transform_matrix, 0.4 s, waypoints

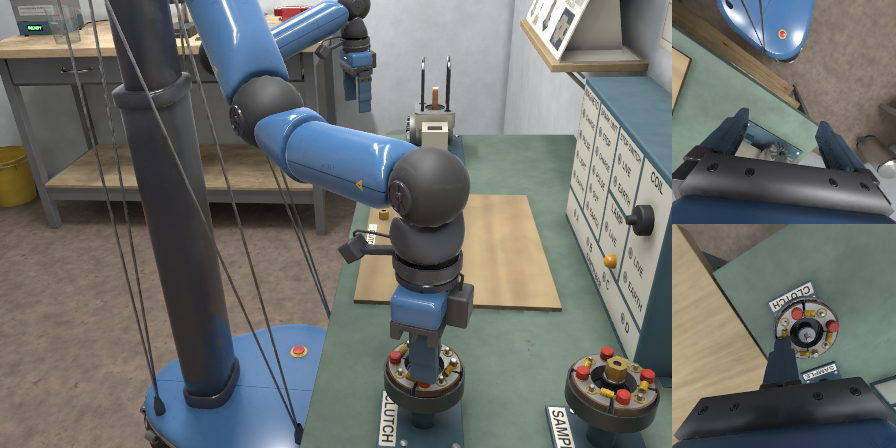R 437 -606 127, 0 -1 -100, 25 97 -1, 0. L 257 286 153, 0 0 -100, -44 90 0, 94. Base. Camera 438 -1113 593, -15 86 -48, 99 15 -5
right matrix: -0.968 0.250 0.002 0.437 0.250 0.968 -0.008 -0.606 -0.004 -0.008 -1.000 0.127; gripper: 0.000
left matrix: -0.897 -0.442 0.002 0.257 -0.442 0.897 0.001 0.286 -0.002 0.000 -1.000 0.153; gripper: 0.094
base: 0.000 0.000 0.000

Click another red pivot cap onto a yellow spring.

right matrix: -0.968 0.250 -0.003 0.437 0.250 0.968 -0.002 -0.605 0.003 -0.003 -1.000 0.127; gripper: 0.001
left matrix: -0.897 -0.442 0.000 0.259 -0.442 0.897 0.003 0.284 -0.002 0.003 -1.000 0.154
